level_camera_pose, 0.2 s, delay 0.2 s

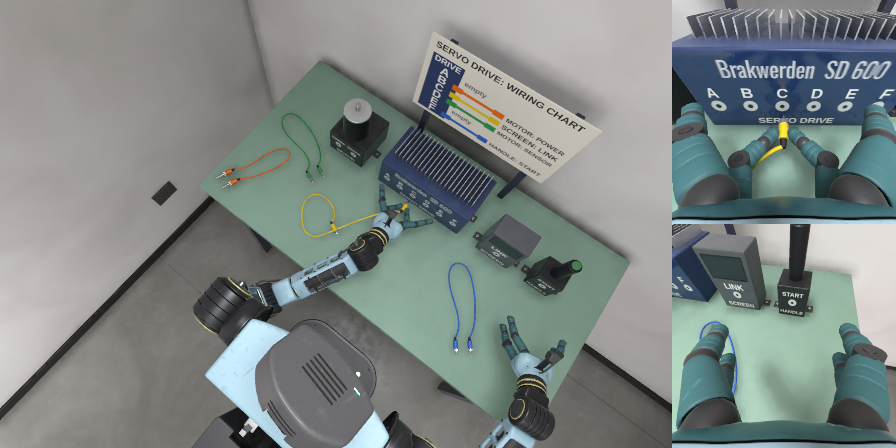R 487 1043 46, 37 53 76, 90 0 -44, 112, tips 19 -66 131, 19 66 131, -19 66 131, -19 -66 131. L 200 1116 420, 59 31 74, 78 0 -62, 112, tips 19 86 120, 19 -86 120, -19 -12 133, -19 11 133. Base. Camera 1187, 0 95 31, 100 0 0
R622761261537553576590500456112t500500500i500500500m500500500r500500500 L550779355559531574578500438112t500500500i500500500m500500500r500500500 B500500500

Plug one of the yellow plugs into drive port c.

L551779357m500516493r500484493
